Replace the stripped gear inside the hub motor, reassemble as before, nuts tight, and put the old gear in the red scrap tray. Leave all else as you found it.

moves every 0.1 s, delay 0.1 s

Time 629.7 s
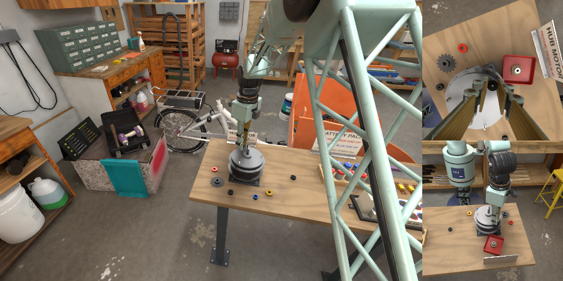C537 R541644432500600500571500571023e548491336

R500500500500540500500
R500500500500541500500
R500500500500541500500
R500500500500540500500
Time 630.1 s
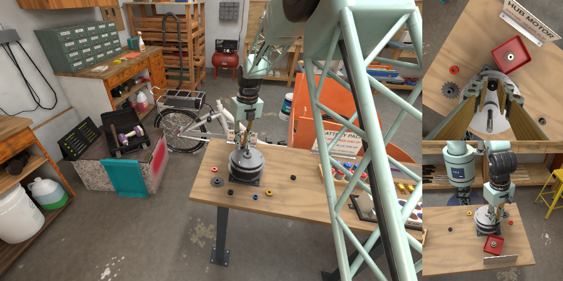C537 R541644432500600500599500517023e548491336

R500500500500540500500
R500500500500540500500
R500500500500541500500
R500500500500541500500
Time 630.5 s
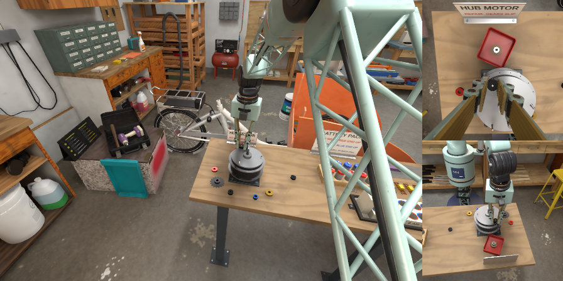C537 R542644432500600500587500451023e548491336

R500500500500540500500
R500500500500540500500
R500500500500540500500
R500500500500540500500
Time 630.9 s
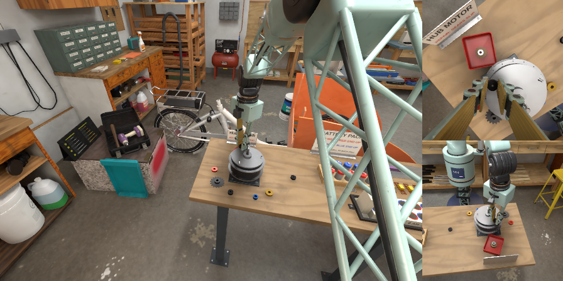C537 R542644432500600499550499413023e548491336

R500500500501540500500
R500500500501541500500
R500500500500541500500
R500500500500540500500
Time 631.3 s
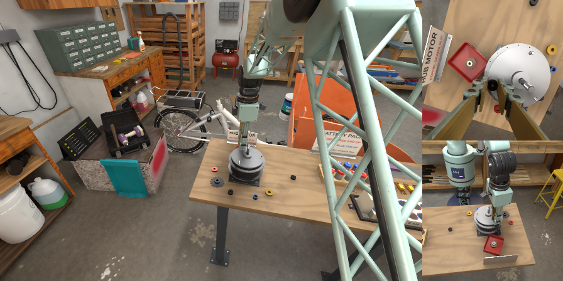C537 R542644432500600500491500400023e548491336

R500500500500540500500
R500500500500540500500
R500500500500541500500
R500500500500538500500
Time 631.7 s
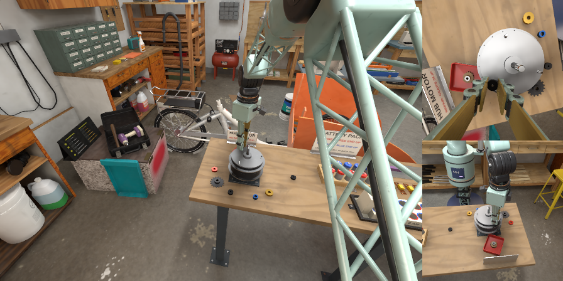C537 R542644432500600500436500424023e548491336

R500500500500524500500
hold
hold
hold
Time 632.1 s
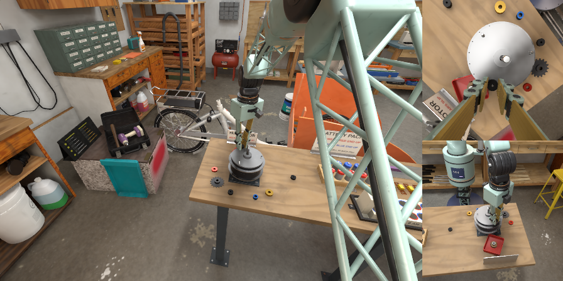C537 R542644432500600500412500452023e548491336

R500500500500500500512
hold
hold
hold
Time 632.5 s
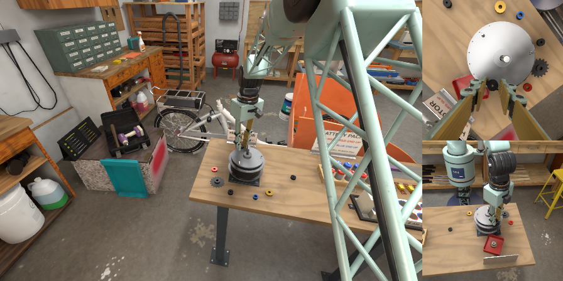C537 R542644432500600500412500452035e548491336

R500500500500491500500
R500500500500474500500
R500500500500463500500
R500500500500460500500
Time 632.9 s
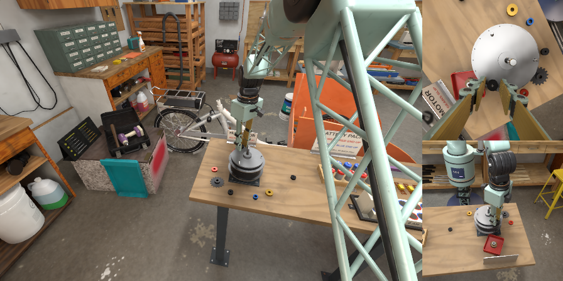C537 R542644432500600500427500431035e548491336

R500500500500460500500
R500500500500459500500
R500500500500459500500
R500500500500460500500
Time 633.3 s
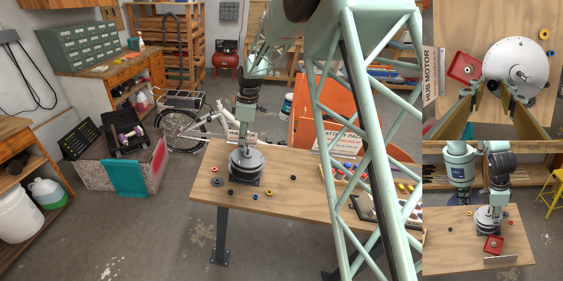C537 R542644432500600500488500401035e548491336

R500500500500460500500
R500500500500460500500
R500500500500460500500
R500500500500460500500
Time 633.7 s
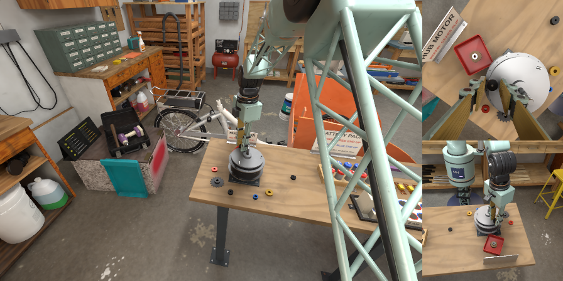C537 R542644432500600500540500408035e548491336

R500500500500459500500
R500500500500459500500
R500500500500460500500
R500500500500460500500
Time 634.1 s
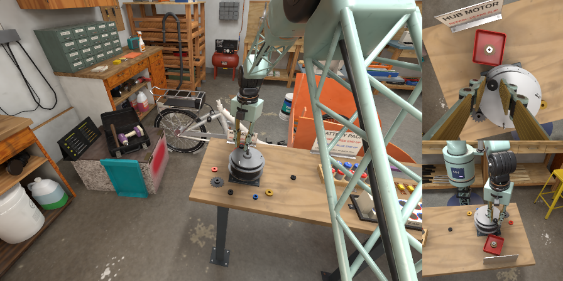C537 R542644432500600500589500455035e548491336

R500500501500460500500
R500500500500460500500
R500500500500460500500
R500500500500459500500
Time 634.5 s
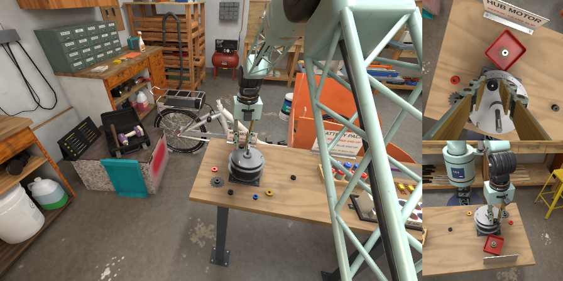C537 R542644432500600500600500506035e548491336

R500500500500459500500
R500500500500460500500
R500499500500460500500
R500500500500460500500
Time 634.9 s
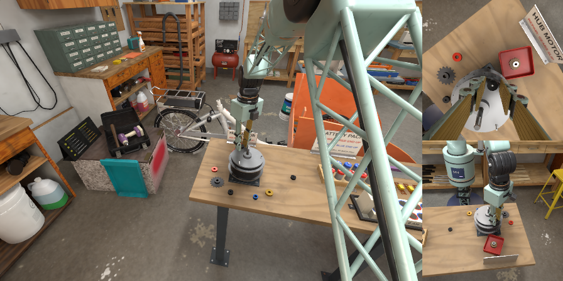C537 R542644432500600500578500562035e548491336

R500500500500460500500
R500500500500460500500
R500500500500460500500
R500500500500459500500
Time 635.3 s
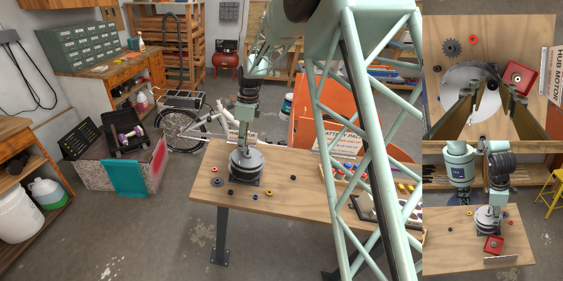C537 R542644432500600500528500596035e548491336

R500500500500459500500
R500500500500460500500
R500500500500460500500
R500500500500472500500
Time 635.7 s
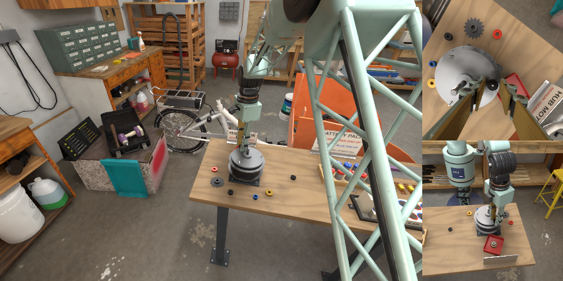C537 R542644432500600500468500595035e548491336

R499500500501488500500
hold
R500500500500501500465
hold
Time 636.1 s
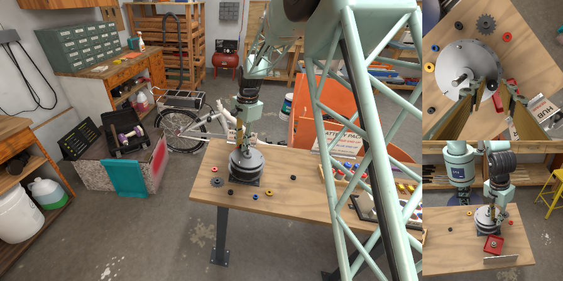C537 R541644432500600501451500587035e548491335

hold
hold
hold
hold
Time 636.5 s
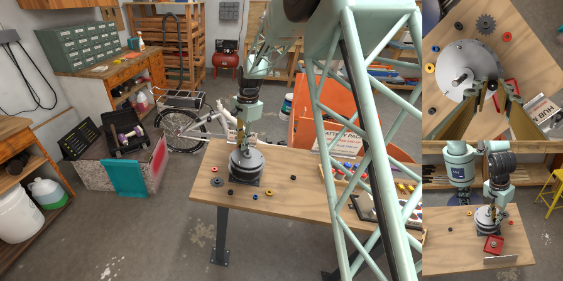C537 R541644432500600500452500588023e548491336

hold
R500499500500512500500
R500499500500528500500
R500500500500538500500
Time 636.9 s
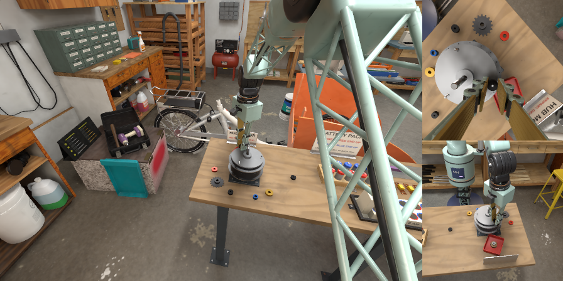C537 R542644432500600500470500595023e548491336

R500500500500541500500
R500500500500540500500
R500500500500540500500
R500500500500540500500
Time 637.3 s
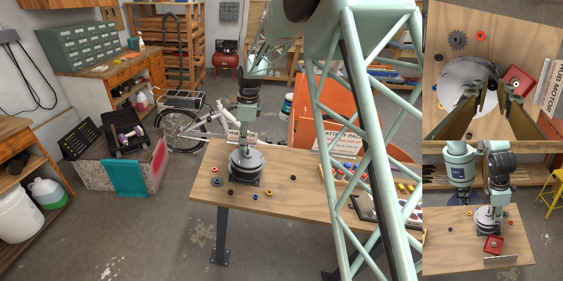C537 R542644432500600500523500597023e548491336

R500500500500541500500
R500500500500540500500
R500500500500540500500
R500500500500541500500
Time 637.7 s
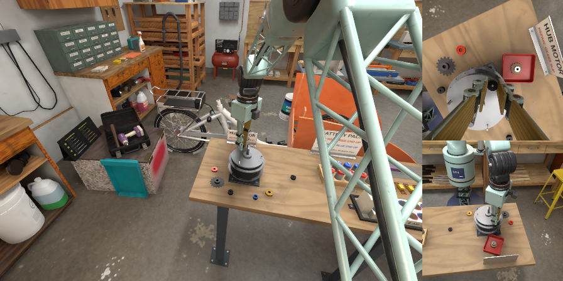C537 R541644432500600500575500567023e548491336

R500500500500540500500
R500500500500540500500
R500500500500541500500
R500500500500541500500
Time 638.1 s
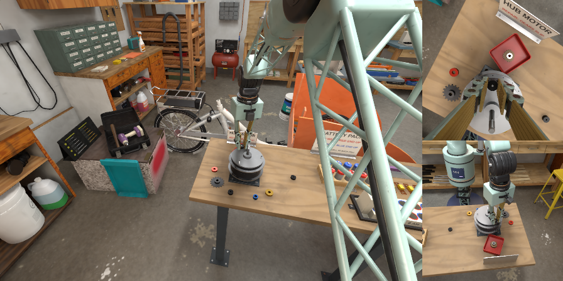C537 R541644432500600500599500511023e548491336

R500500500500540500500
R500500500500540500500
R500500500500540500500
R500500500500540500500
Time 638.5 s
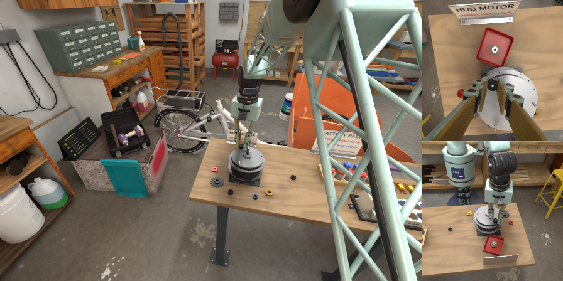C537 R542644432500600500588500452023e548491336

R500500500500540500500
R500500500500541500500
R500500500500541500500
R500500500500540500500
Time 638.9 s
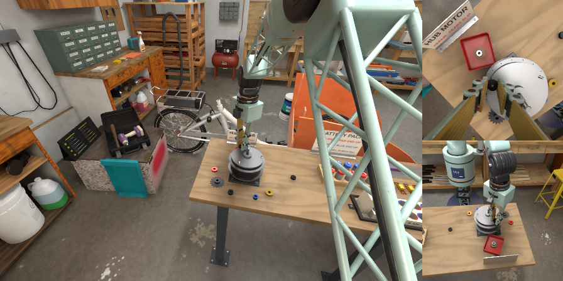C537 R542644432500600500544500410023e548491336

R500500500500540500500
R500500500500540500500
R500500500500540500500
R500500500500541500500
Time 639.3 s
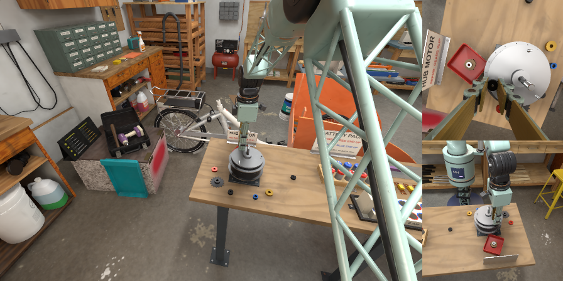C537 R542644432500600500485500401023e548491336

R500500500500541500500
R500500500500541500500
R500500500500542500500
R500500500500541500500
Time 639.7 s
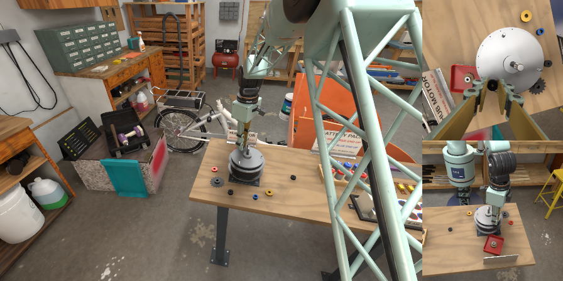C537 R542645432500600500432500426023e548491336

R500500500500528500500
hold
hold
hold
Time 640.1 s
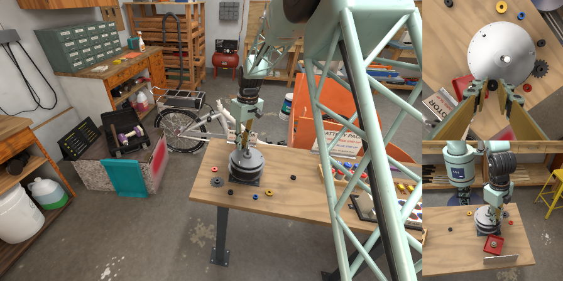C537 R542645432500600500413500450024e548491336

R500499500500502500517
hold
hold
hold
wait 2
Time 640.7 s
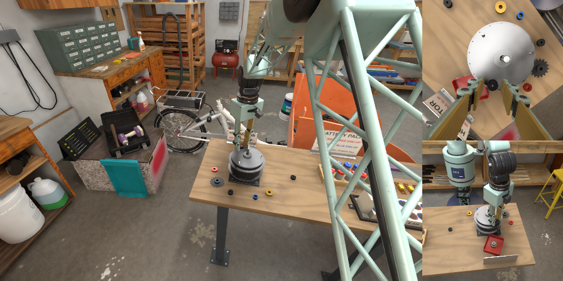C537 R542644432500600500413500452041e548491336

R500494500
R500481500
R499466499500492500500
R499453497500475500500
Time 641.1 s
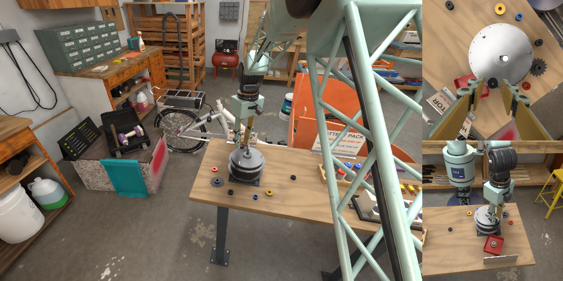C537 R542639432500600500413500451041e548490334

R496451489500463500500
R492455475500459500500
R487466461499459500500
R483478450499458500500
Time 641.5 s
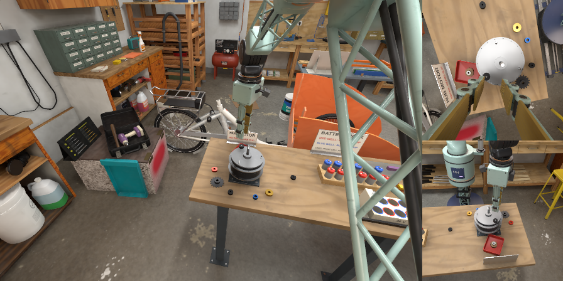C537 R538618422500600501458501409041e547475318

R481490444499459499500
R480499441498459499500
R482511444497459500500
R484527451497459500500
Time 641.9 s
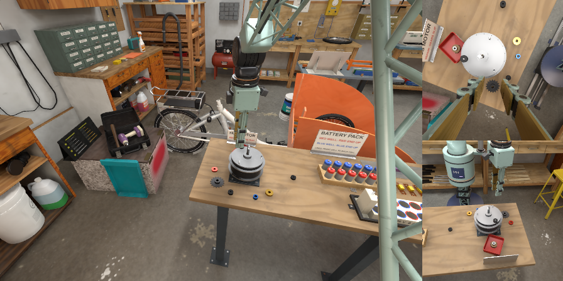C537 R531616401500600502511502401041e544465304

R487542461497459500500
R491553474498459500500
R496560485498458500500
R498561492498459500500
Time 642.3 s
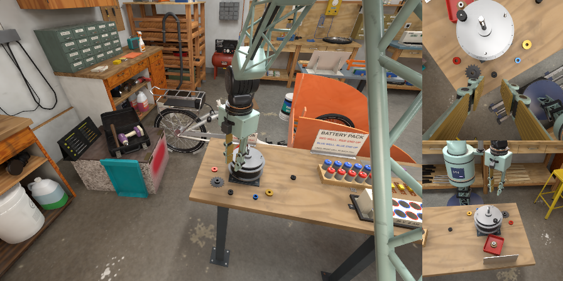C537 R526635386501600501567501426041e540464302

R499559496499459500500
R499551498500459501500
R500540499500459501500
R500526500500459500500
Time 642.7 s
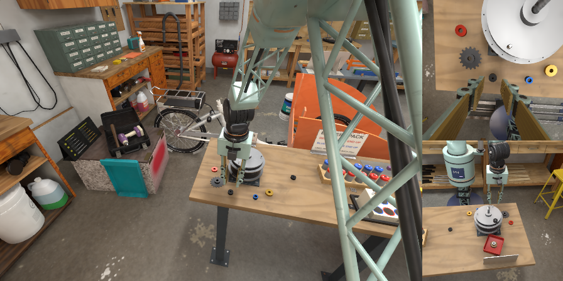C537 R525659384500600499598500479041e537475317

R500514500501467500500
R500505500501483500500
hold
hold
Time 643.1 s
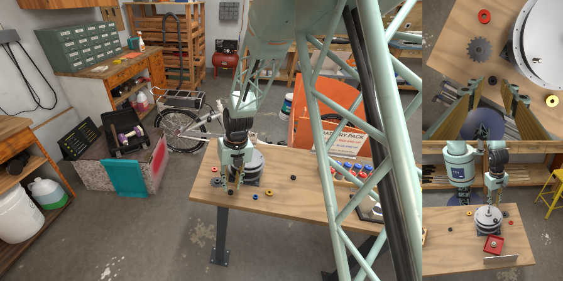C537 R525664384500600500598500518041e536480323

R500509499
R500520499
R500524500
R500519500
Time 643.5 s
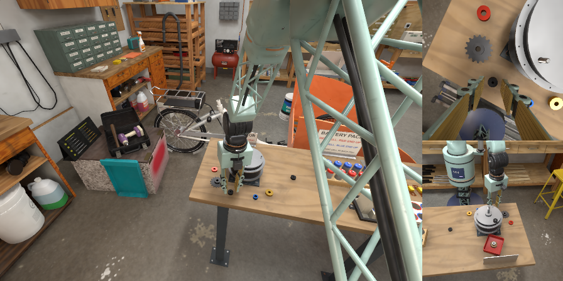C537 R525670384500600500598500517041e536482325

R500511500
R500505500
hold
R500500500
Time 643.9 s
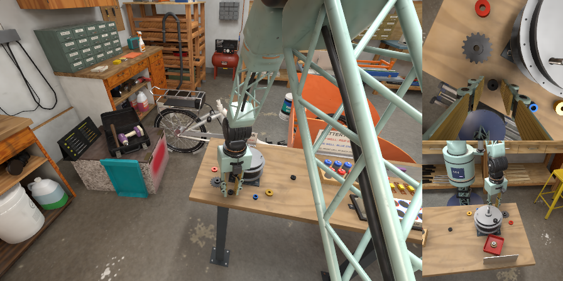C537 R525674384500600500599500517041e535486329

R500500500500500500460
hold
hold
hold
hold
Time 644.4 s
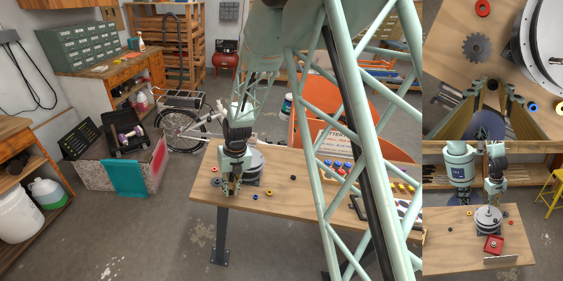C537 R525674384500600500599500517023e535486329

hold
hold
hold
R500484500
R500468500500497500500
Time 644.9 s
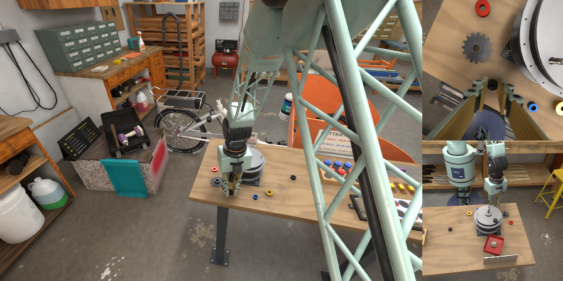C537 R525674384500600500599500517023e535486329

R500461499500483500500
R500467501499467500500
R500467501499459500500
R500465501499459500500
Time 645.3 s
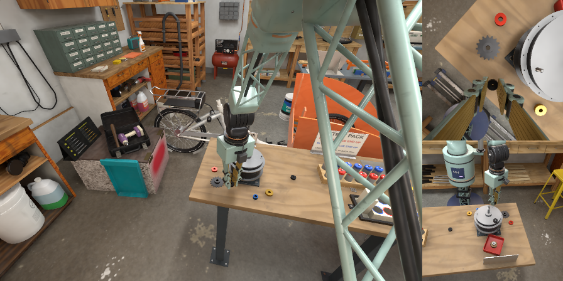C537 R525658384500600500587500549023e537477319

R501465501500459500500
R502466503500459499500
R503467504499460499500
R503469506499461500500
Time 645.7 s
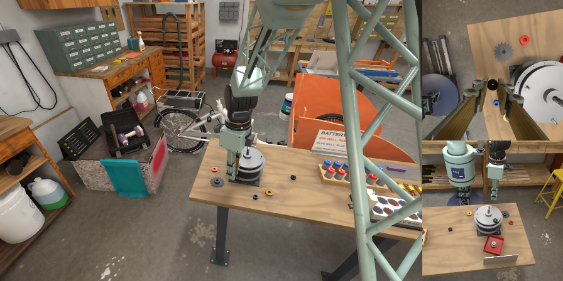C537 R526643385500600501543499590023e539469310

R505476510499461500500
R506481513500461500500
R508490517500461500500
R510495519500462500500
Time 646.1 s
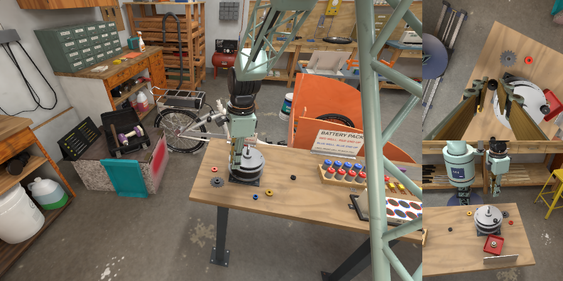C537 R528633389500600500485500599023e541466305

R511501522500462500500
R512504523501462500500
R511508522502462499500
R509510519502462499500
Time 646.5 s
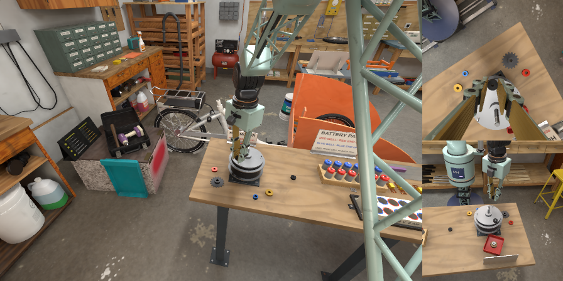C537 R533633399499600499433500575023e544470311

R506510513501461500500
R504510507501460500500
R502509503501466500500
R500504500501481500500
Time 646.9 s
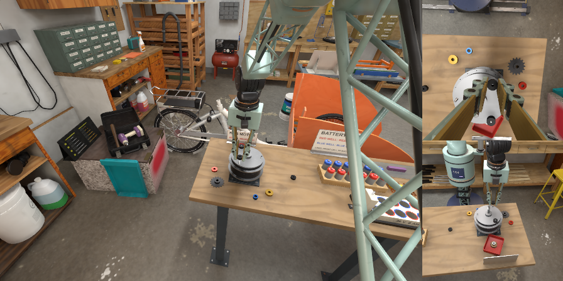C537 R535638404500600499403500525023e545474317

hold
hold
hold
R500503501
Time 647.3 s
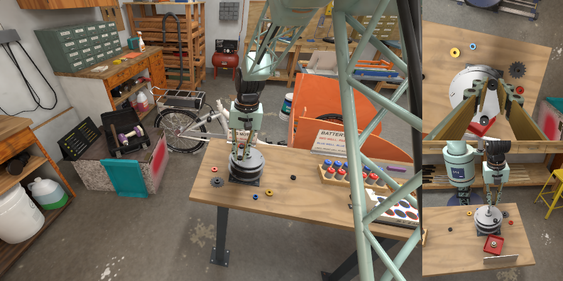C537 R535638404500600500401500515023e545474317

R500506501
R500509501
R500509500
R500510500
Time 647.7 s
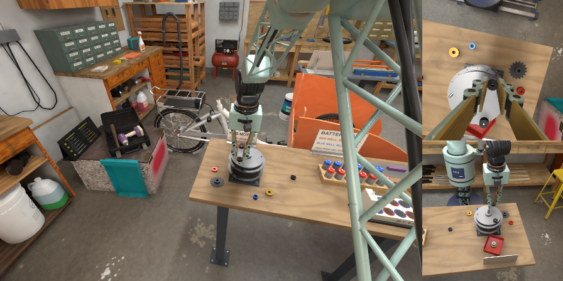C537 R535641404500600500401500516023e545475318

R500510500
R500506500
hold
hold
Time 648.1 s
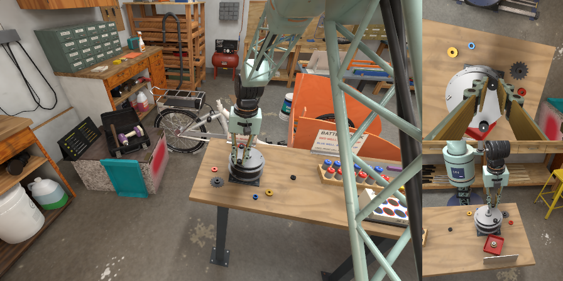C537 R535644404500600500401500516023e544477320

R500502500501517500500
R500502500501535500500
R500502500500541500500
R500502501500542500500
